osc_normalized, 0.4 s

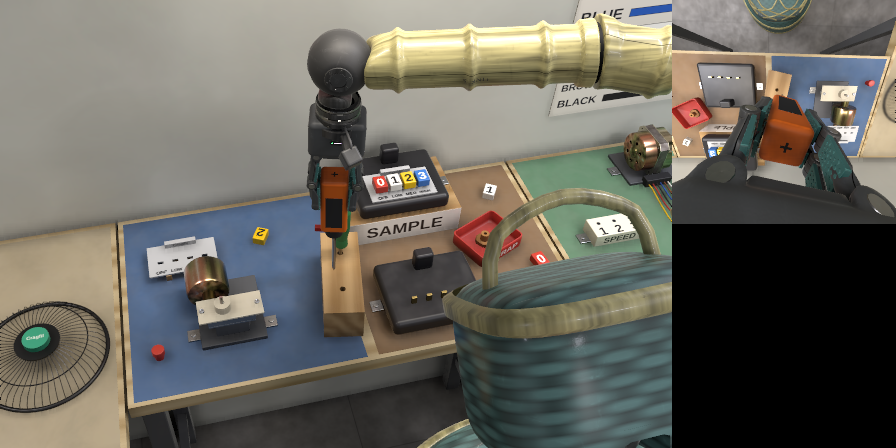R 665 -4 1155, -1 3 -100, 33 95 2, 42. Camera -137 248 1950, 66 -21 -72, -29 -96 1

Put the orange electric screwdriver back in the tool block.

[-0.005, -0.085, -0.141, -0.007, -0.005, 0.105, 0.43]
